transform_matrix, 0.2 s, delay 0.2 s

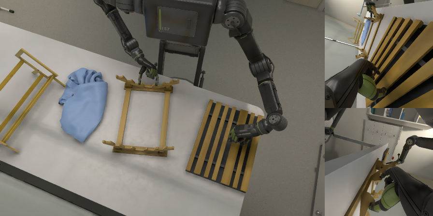R 174 -125 798, 88 11 -46, -13 99 0, 52, tips 13 0 124, 14 91 125, 6 44 63, -10 42 56, -22 41 51. L 413 368 809, 42 -9 -90, 15 99 -3, 27, tips 15 -18 124, 16 -76 125, 6 -44 74, -10 -40 66, -22 -39 60. Base. Camera 889 120 2009, -43 -10 -90, -21 98 -1
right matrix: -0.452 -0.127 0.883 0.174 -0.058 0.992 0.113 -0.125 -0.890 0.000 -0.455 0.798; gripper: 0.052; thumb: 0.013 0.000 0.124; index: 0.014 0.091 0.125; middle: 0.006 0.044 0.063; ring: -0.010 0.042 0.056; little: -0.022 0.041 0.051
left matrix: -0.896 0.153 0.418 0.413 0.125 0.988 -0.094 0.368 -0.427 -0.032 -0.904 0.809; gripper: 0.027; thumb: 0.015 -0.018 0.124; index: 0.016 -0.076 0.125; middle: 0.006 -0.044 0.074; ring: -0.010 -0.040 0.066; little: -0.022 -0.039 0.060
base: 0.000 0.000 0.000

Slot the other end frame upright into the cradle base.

right matrix: -0.455 -0.127 0.881 0.174 -0.060 0.992 0.112 -0.126 -0.888 -0.002 -0.459 0.799; gripper: 0.053; thumb: 0.014 -0.002 0.124; index: 0.014 0.093 0.125; ring: -0.011 0.042 0.056; little: -0.021 0.041 0.051
left matrix: -0.896 0.153 0.416 0.413 0.125 0.988 -0.094 0.368 -0.425 -0.032 -0.904 0.809; little: -0.021 -0.039 0.060
